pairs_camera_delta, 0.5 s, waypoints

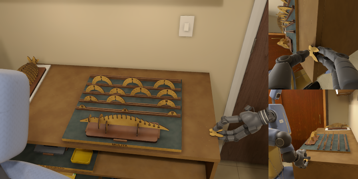R 384 188 1132, -78 39 49, 60 66 45, 22, tips 0 -23 176, 15 21 178, -15 21 178. Base. Camera 905, -4 -76 -65

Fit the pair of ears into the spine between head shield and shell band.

position x=-8 y=-18 z=-13 grip=-1 index index_x=+0 index_y=+0 index_z=+0 middle middle_x=+0 middle_y=+0 middle_z=+0 | base forward=+0 left=+0 turn_left=+0.0
